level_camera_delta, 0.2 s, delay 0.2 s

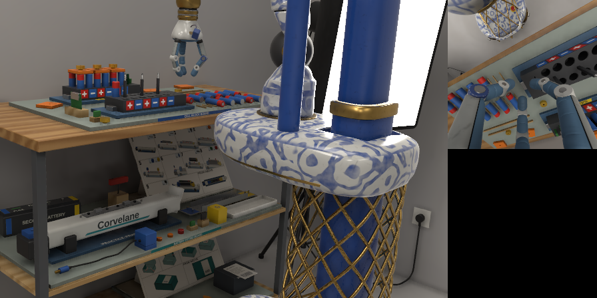R -103 198 1710, 0 100 0, -98 0 18, 30, tips 0 -23 146, 20 11 147, -20 11 146. Base. Camera 1186, 1 24 97, 100 -5 0

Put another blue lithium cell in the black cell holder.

R593535550500558500501t500500500i500501500m501500501 B500500500
